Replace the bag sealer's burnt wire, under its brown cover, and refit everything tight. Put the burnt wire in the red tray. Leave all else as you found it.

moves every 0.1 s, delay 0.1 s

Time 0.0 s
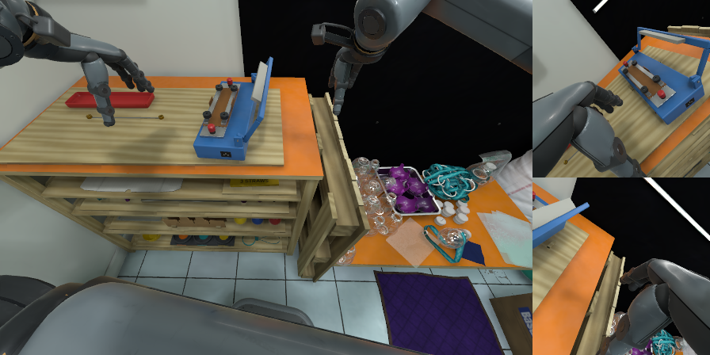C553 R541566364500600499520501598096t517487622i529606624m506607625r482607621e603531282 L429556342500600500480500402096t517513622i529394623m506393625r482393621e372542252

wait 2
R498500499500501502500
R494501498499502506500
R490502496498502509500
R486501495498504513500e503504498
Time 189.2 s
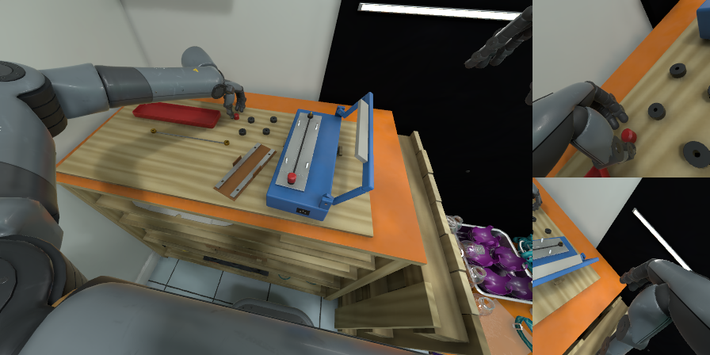C553 R595539333500600500493500600096t517487622i529606623m506607625r482607621e625535235 L470606407500600500452500412031t517477623i526429624m506429624r487459566e409539314

L516475468500517500500
L521477458499522500500
L524478452499524500500e487486487
L526480449500525500500e489486488
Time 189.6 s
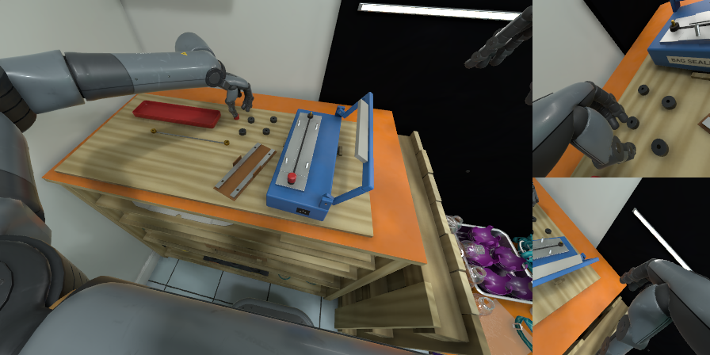C553 R595538333500600500493500600096t517487622i529606623m506607625r482607621e625535235 L479595390500600500427500432031t517477623i526429624m506429624r487459567e402532308

L526483448499525500500
L526484448499526500500
L527485447499526500500
L526487447499526500500
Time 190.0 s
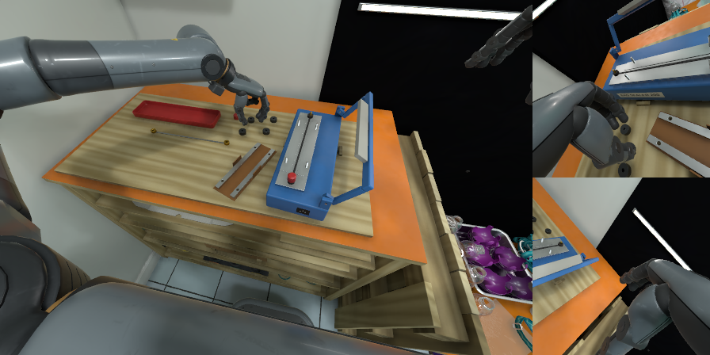C553 R595539333500600500493500600096t517487622i529606623m506607625r482607621e625535235 L491587367500600501406500465031t517477623i526429624m506429624r487459567e398529304

L526489448499526500500
L527489447499526500500e505495503
L528491447499526500500e508495506
L528493447499526500500e511498509
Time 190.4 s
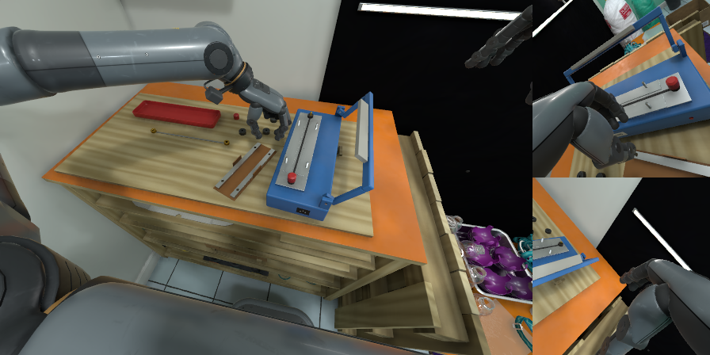C553 R595539333500600500493500600096t517487622i529606623m506607625r482607621e625535235 L500583347500600501400500498031t517477623i526429624m506429624r487459567e399528305

L526497449499524500500
L523501454499522500500
L517506466499517500500
L510509481499510500500
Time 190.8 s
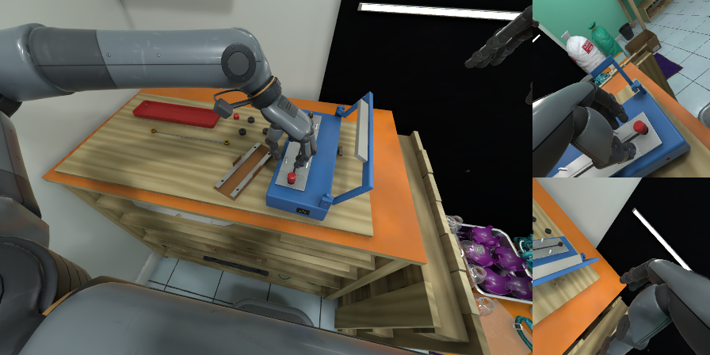C553 R595539333500600500493500600096t517487622i529606623m506607625r482607621e625535236 L512583325500600501406500534031t517477623i526429624m506429624r487459567e405529310

L504507491499505500500
hold
hold
hold
L500505500
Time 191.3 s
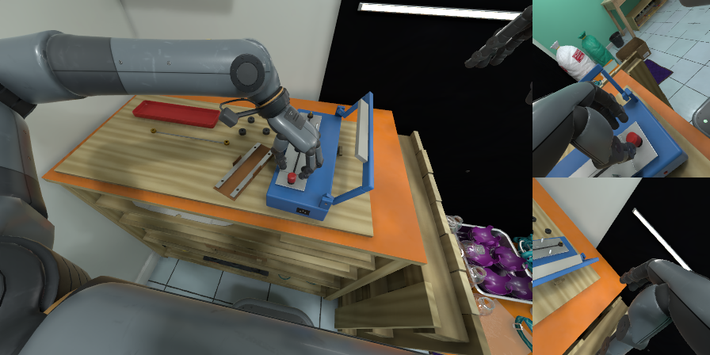C553 R595539333500600500493500600096t517487622i529606623m506607625r482607621e625535235 L513585322500600500408500539031t517477623i526429624m506429624r487459567e407530311

L500511500
L500513500
L500511501
L500510500
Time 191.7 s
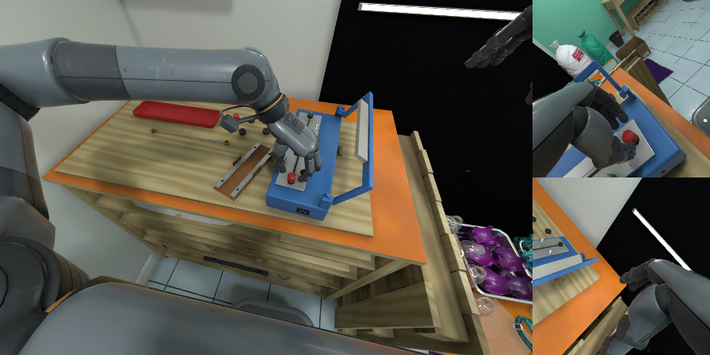C553 R595539333500600500493500600096t517487622i529606623m506607625r482607621e625535235 L513589322500600500408500539031t517477623i526429624m506429624r487459567e407532312

L500509500e499501500
L500506500e500499500
hold
hold
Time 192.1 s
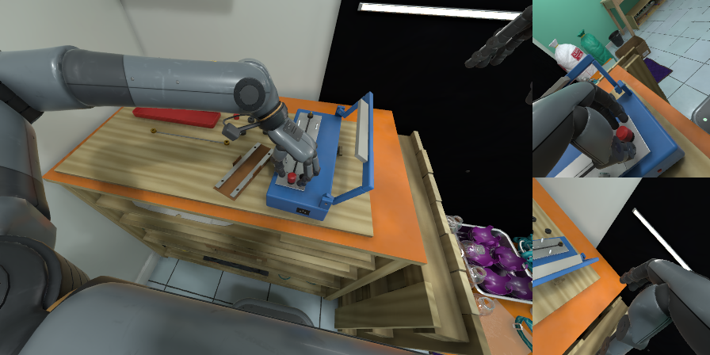C553 R595539333500600500493500600096t517487622i529606623m506607625r482607621e625535235 L513592323500600500408500539031t517477623i526429624m506429624r487459567e407532312

hold
Lt500496500i500504500m500505500
hold
Lt500496500i500504500m500505500
Lt500497500i500504500m500505500
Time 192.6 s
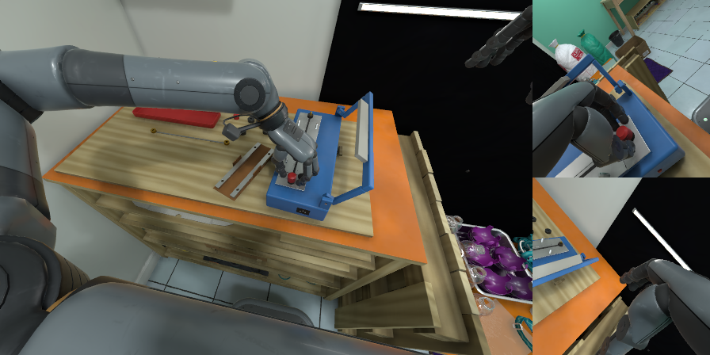C553 R595539333500600500493500600096t517487622i529606623m506607625r482607621e625535235 L513592323500600500408500539024t517473623i525433624m506434624r487459567e407532312

Lt500497500i500504500m500505500
Lt500497500i500504500m500505500
Lt500497500i500504500m500505500
Lt500501500i500504500m500505500
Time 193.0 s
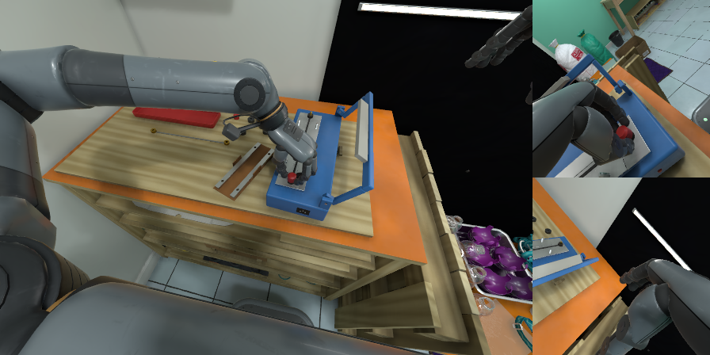C553 R595539333500600500493500600096t517487622i529606623m506607625r482607621e625535235 L513592323500600500408500538016t517471623i525438625m506439625r487459567e407532312

Lt500499500i500500499m500501500
Lt501483495i499507497m500507496r500500499
L499500500t504467487i499514495m500514492r500500497
Lt506458478i498520492m500520488
